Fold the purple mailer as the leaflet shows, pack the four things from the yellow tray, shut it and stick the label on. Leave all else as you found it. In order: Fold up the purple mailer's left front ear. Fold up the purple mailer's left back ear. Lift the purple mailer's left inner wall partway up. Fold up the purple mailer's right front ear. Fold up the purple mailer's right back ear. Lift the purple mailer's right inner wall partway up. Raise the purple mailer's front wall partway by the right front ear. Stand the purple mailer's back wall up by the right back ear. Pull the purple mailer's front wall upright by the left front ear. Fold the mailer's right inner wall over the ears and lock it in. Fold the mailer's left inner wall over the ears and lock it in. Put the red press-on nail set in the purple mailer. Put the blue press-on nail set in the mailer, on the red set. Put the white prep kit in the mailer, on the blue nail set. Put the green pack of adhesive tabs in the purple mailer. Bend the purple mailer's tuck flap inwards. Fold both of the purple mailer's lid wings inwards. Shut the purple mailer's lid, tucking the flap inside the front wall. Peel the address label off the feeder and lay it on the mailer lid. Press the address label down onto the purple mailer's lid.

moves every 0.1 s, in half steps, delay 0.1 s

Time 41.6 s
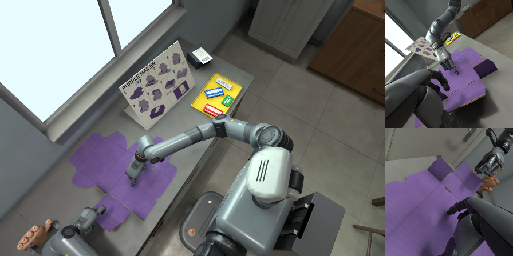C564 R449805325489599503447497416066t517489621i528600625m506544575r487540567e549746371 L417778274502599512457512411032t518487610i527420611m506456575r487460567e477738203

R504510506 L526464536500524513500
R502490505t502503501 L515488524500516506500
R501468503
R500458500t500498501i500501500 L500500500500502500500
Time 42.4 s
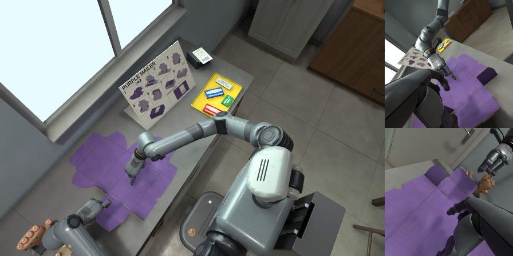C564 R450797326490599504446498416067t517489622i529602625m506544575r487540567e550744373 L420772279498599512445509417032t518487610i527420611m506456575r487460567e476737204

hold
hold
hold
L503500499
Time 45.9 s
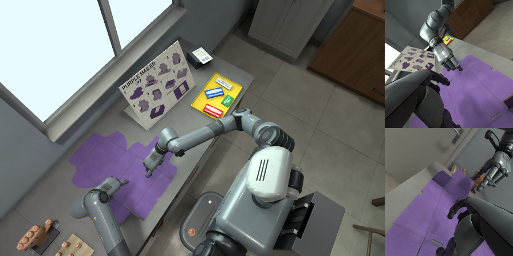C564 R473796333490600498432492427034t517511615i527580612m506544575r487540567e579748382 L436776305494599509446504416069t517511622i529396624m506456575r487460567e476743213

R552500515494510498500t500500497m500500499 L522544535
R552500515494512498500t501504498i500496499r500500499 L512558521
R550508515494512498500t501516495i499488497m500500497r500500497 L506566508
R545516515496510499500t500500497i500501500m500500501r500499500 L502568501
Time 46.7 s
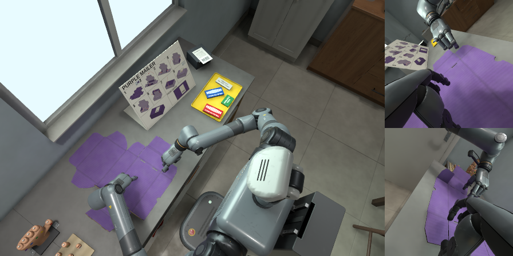C564 R490804339491599492423488437027t518516611i527576611m506544574r487540566e597748382 L440801312493599508446503416069t517511622i529396624m506456575r487460567e480750219

R500516500 L501520498
hold
hold
hold
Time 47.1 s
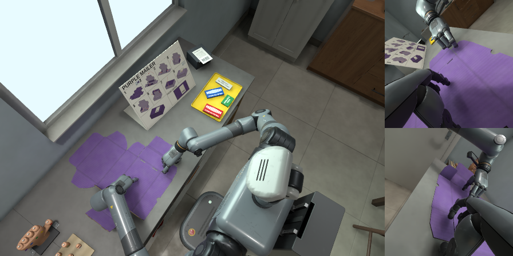C564 R490807339491599492424488437031t518513610i527579611m506544575r487540567e597749381 L440804312493599508446503416069t517511622i529396624m506456575r487460567e481751219

R500500500
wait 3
L500504500
L500510500
L500512500
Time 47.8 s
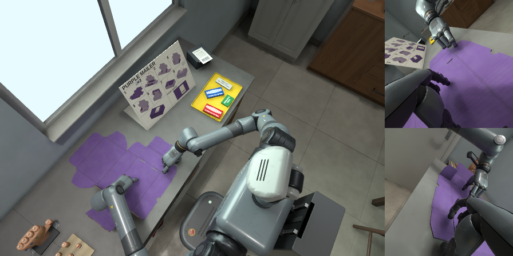C564 R490807339491599492424488437031t518513610i527579611m506544575r487540567e597749381 L440805312492599508446503416069t517512622i529396624m506456575r487460567e481751219

L500516500
L498522499
L499526497
hold
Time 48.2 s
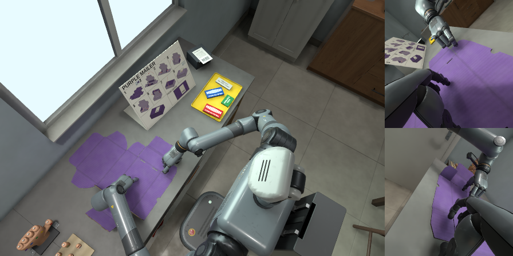C564 R491806338490599492424487437031t518513610i527579611m506544575r487540567e597748381 L440805312492599508446503416070t517513622i529396624m506456575r487460567e481751219

Lt500498501
hold
Lt501497501
L499526497t501497500i500501500
L499530497i500503500
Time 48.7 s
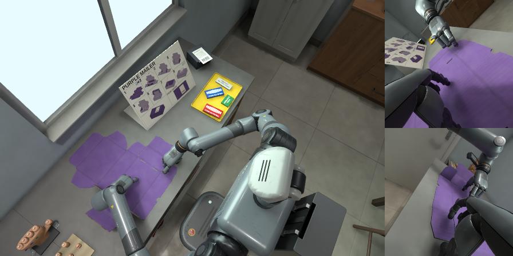C564 R491806338490599492424487437031t518513610i527579611m506544575r487540567e597749381 L440805312492599508446503416070t517513622i529396624m506456575r487460567e481751219

Li500504501
R495506502500502500500 Lt501495501i500506502
R492514506 L499532497t501493502i499509503
R490516505 Li499511503
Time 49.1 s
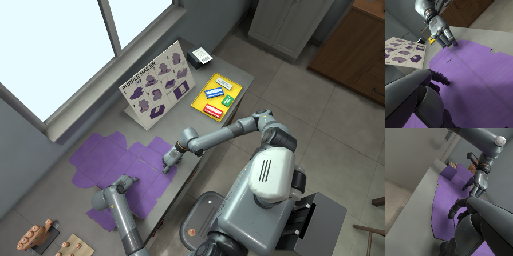C564 R491807338490599492423487437031t518513610i527579611m506544575r487540567e597749381 L440805312492599508446503416070t517513621i529396624m506456575r487460567e481751220

R487512500501500498500 Li499512503
R489510494t499500500 Li499513503
R489508490 L497532497498500499500i499513503
R489506490 Li499514503
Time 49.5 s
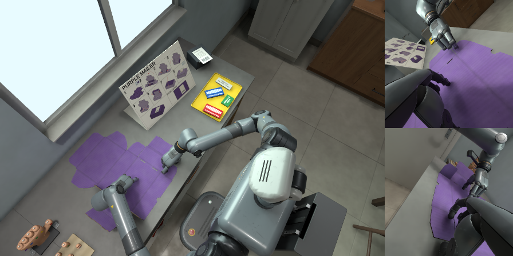C564 R489808338491599493423488437031t518514609i527579611m506544575r487540567e595750380 L440805312492599509446503416071t517514621i529398624m506456575r487460567e481751220

R489506490t499499501
R490506492
R490506492 Lt501493501
R490506492
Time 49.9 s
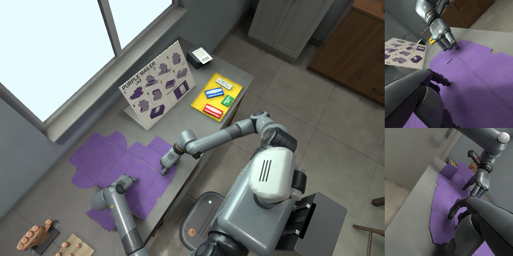C564 R488808336491599493423488437033t516512610i527579611m506544575r487540567e594751379 L440805312492599509446504416070t517514621i529398625m506456575r487460567e481751220

Rt501501500 L498532495
R491508495
Rt501502500 Lt500493502
Rt501503500 L498534495
hold
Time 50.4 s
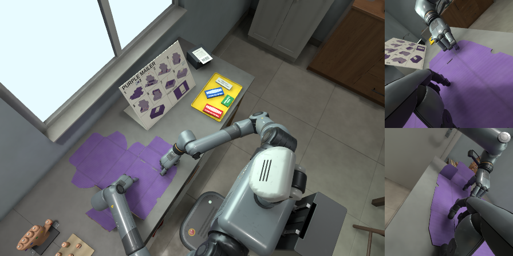C564 R488808336491599493423489437034t516511610i527579611m506544575r487540567e594751379 L440805312492599509446504416071t517514621i529398625m506456575r487460567e481751220

R492506493496500501500t501504500
R492502493 Lt501491502
R491494490t502504499 Lt501492502
R489484490497500501500t502505499
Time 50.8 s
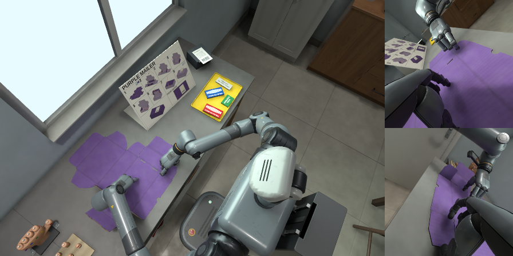C564 R488807336491599492423488437034t516511611i527579611m506544575r487540567e594751379 L440805312493599509446504416070t516514621i529399625m506456575r487460567e481751220

R486472487t503506498
R483466482
R482466479t502507497 L499534496
R481470481
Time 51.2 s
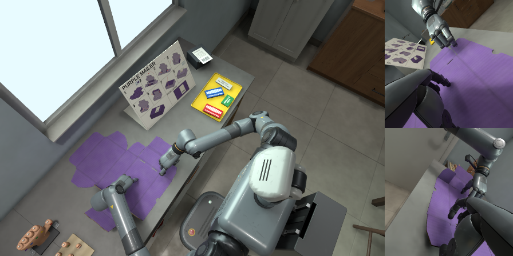C564 R487801334490599492423488437033t518512610i527579611m506544575r487540567e593750380 L439805312492599510446504416068t514513621i528401625m506456575r487460567e481751220

R483474482 Lt504494501
R484482484t501506498
R487492489t500505499 Lt505494502
hold
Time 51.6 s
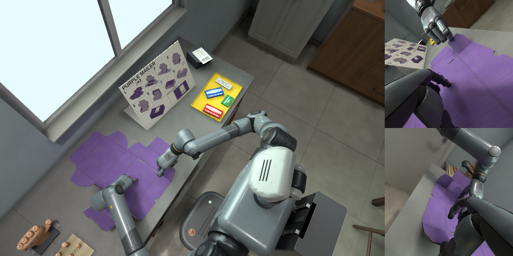C564 R485796331490599492423487437030t519515608i527579611m506544575r487540567e590750380 L439805312492599510446504416067t514512621i528401626m506456575r487460567e481751220

Lt506495502
Rt499503501
Rt499502501 Lt507494501
hold
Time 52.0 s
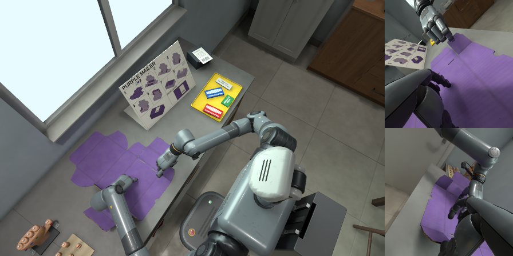C564 R485795331490599492423487437031t518514608i527579611m506544575r487540567e590751380 L439805312493599510446505416067t515513621i528402626m506456575r487460567e481751220

Rt499502501 Lt507494501
Rt499502501 Lt507495502
R494508500t498502501 Lt507495502
R497516501498504499500
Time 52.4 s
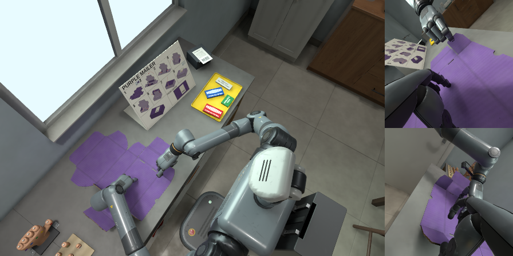C564 R485795331490599492423487437032t518513610i527579611m506544575r487540567e591751380 L440805313492599510446504416067t516513621i528402626m506456575r487460567e481751220

R504522508500506500500 Lt507495501
R509526516500504500500
R512532521
R511538523t501503500 Lt507494502
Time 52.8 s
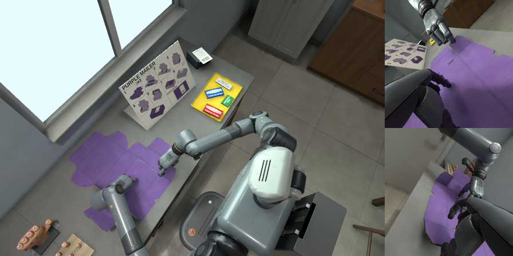C564 R487800334490599492421487439030t516515610i527579611m506544575r487540567e594750380 L439805312492599510446504416066t517512621i528402626m506456575r487460567e480751220

R507538517t501499500
R500532506t501498500
R493524496
R486514487 L501536492t506495501
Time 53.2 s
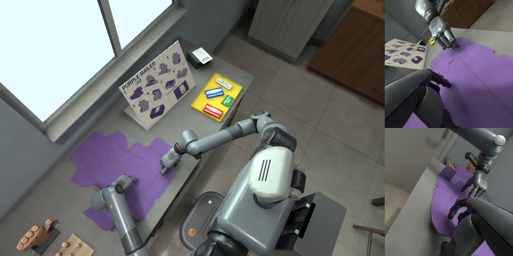C564 R489807335490599492421487440031t517514610i527579611m506544575r487540567e596751379 L439805313492599510445504416066t517512622i528402626m506456575r487460567e480751220

R483504482t500499500
R484494484
R485484489
R485468489
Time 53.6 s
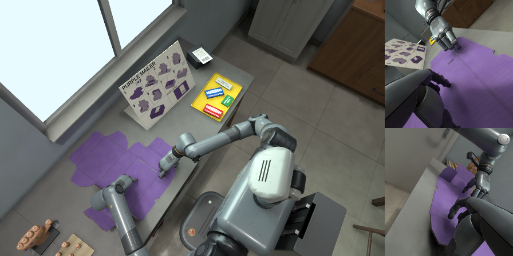C564 R486805332490599492421487440032t517513610i527579611m506544575r487540567e593753377 L439805312492599509445504416066t517511622i528401626m506456575r487460567e480751220

R482456483
R477456473
R470462464
R462472456
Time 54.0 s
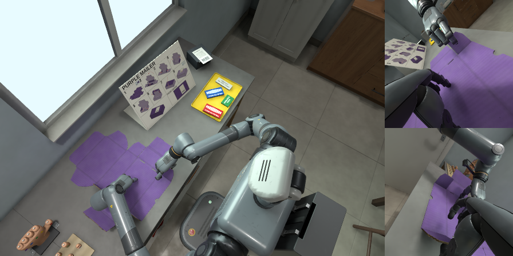C564 R482796326490599492421487440032t517513610i527579611m506544575r487540567e588754377 L439805312492599509445504416066t517511622i528401626m506456575r487460567e480751220

R458486450t501500499
R459502448
R463516454
R469528460
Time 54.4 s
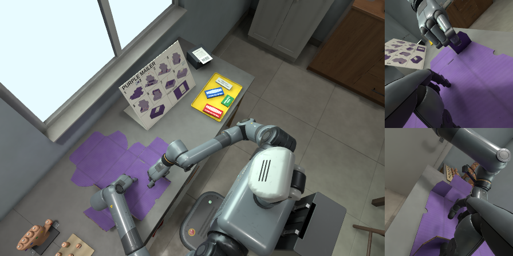C564 R474795315490599492421487440032t517513609i527579611m506544575r487540567e578757371 L439805312492599509445504416066t517511622i528401626m506456575r487460567e480751220

R474534470
R479538476
R484538484
R489532490t500501501
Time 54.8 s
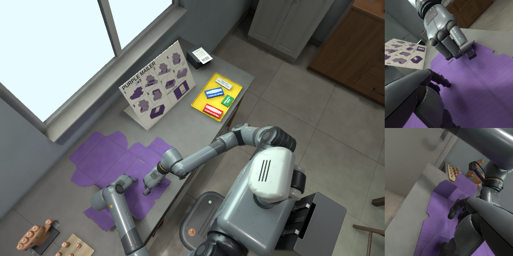C564 R470802309490599492421487439032t518513609i527579611m506544575r487540567e574760366 L439805312492599509445504416066t517511622i528401626m506456575r487460567e480751220

R493524496
R496514501
Rt499500500
hold
hold
